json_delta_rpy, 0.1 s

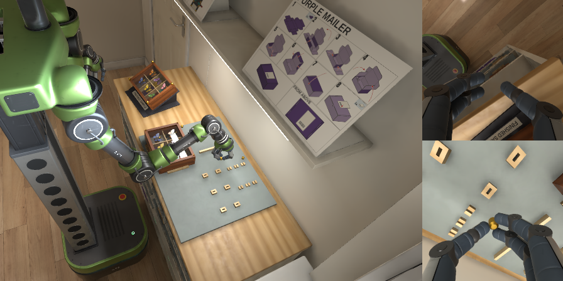R 627 -206 899, 10 10 -99, -70 71 0, 4, tips 0 -13 145, 12 11 147, -12 6 146. L 199 539 907, 0 0 -100, 70 71 0, 22, tips 0 20 145, 12 -19 146, -12 -19 147. Base. Camera 108 -903 1982, 36 56 -75, 90 -42 11

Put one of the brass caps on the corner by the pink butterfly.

{"right": {"position": {"x": -20.1, "y": 11.1, "z": 4.0}, "rotation": {"roll": -0.3, "pitch": 0.0, "yaw": 0.8}, "grip": 0.00}}
